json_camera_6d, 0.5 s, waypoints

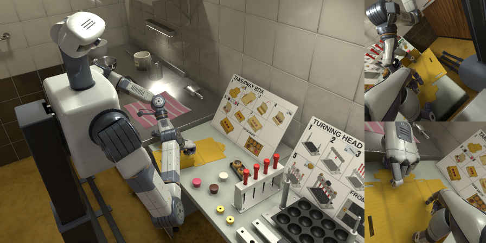R 8 171 1435, 6 83 56, 53 -50 68, 51, tips 15 2 125, 14 91 125, 6 44 74, -9 40 66, -21 40 59. L -82 125 1541, 11 89 44, -32 -39 87, 28, tips 17 -17 107, 16 -77 107, 6 -44 74, -10 -40 66, -21 -39 60. Base. Camera 953, -6 -83 -55
{"right": {"position": [0.008, 0.171, 1.435], "rotation": [-0.844, -0.257, 0.471, 0.533, -0.497, 0.685], "gripper": 0.051, "thumb": [0.015, 0.002, 0.125], "index": [0.014, 0.091, 0.125], "middle": [0.006, 0.044, 0.074], "ring": [-0.009, 0.040, 0.066], "little": [-0.021, 0.040, 0.059]}, "left": {"position": [-0.082, 0.125, 1.541], "rotation": [-0.942, 0.238, -0.236, -0.316, -0.390, 0.865], "gripper": 0.028, "thumb": [0.017, -0.017, 0.107], "index": [0.016, -0.077, 0.107], "middle": [0.006, -0.044, 0.074], "ring": [-0.010, -0.040, 0.066], "little": [-0.021, -0.039, 0.060]}, "base": [0.000, 0.000, 0.000]}

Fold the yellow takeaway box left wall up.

{"right": {"position": [0.009, 0.177, 1.437], "rotation": [-0.844, -0.255, 0.472, 0.533, -0.496, 0.686], "gripper": 0.049, "thumb": [0.015, 0.002, 0.124], "index": [0.016, 0.089, 0.125], "middle": [0.006, 0.044, 0.074], "ring": [-0.010, 0.041, 0.066], "little": [-0.021, 0.040, 0.059]}, "left": {"position": [-0.081, 0.128, 1.535], "rotation": [-0.943, 0.234, -0.237, -0.313, -0.384, 0.868], "gripper": 0.028, "thumb": [0.016, -0.017, 0.107], "index": [0.016, -0.077, 0.107], "middle": [0.006, -0.044, 0.075], "ring": [-0.010, -0.041, 0.066], "little": [-0.021, -0.039, 0.060]}, "base": [0.000, 0.000, 0.000]}
